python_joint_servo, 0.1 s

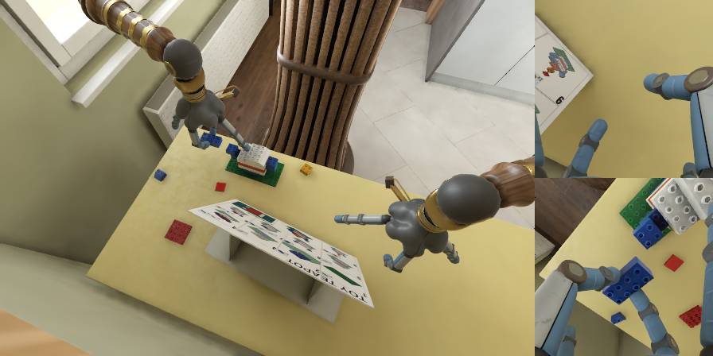R joints 73 72 -120 139 55 -86 72, 395 -251 834, 0 0 -100, 100 1 0, 24, tips 0 -19 177, 128 0 172, 0 25 178, -124 0 173. L joints 71 78 -113 120 67 -77 53, 524 340 827, 0 0 -100, -100 1 0, 75, tips 0 47 179, 145 0 159, 0 -48 178, -146 0 158. Torso joints 354. Base. Camera 785 94 1493, -43 -16 -89, -35 94 0
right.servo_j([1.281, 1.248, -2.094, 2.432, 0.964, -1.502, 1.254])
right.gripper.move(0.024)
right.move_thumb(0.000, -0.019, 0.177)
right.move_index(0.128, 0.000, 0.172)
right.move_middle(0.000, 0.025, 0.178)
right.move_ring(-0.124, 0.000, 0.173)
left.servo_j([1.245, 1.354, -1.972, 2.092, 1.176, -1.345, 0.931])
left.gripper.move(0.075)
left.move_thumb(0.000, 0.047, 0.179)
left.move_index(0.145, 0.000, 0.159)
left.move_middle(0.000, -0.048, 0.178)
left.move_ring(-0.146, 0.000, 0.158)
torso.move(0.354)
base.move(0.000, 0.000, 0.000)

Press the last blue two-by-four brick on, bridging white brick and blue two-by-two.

right.servo_j([1.170, 1.174, -2.078, 2.440, 0.937, -1.572, 1.368])
right.gripper.move(0.010)
right.move_thumb(0.000, 0.006, 0.160)
right.move_middle(0.000, -0.015, 0.148)
right.move_ring(-0.120, 0.000, 0.175)
left.servo_j([1.246, 1.354, -1.973, 2.093, 1.176, -1.344, 0.930])
left.gripper.move(0.076)
left.move_thumb(0.000, 0.048, 0.178)
left.move_index(0.146, 0.000, 0.157)
left.move_ring(-0.145, 0.000, 0.158)
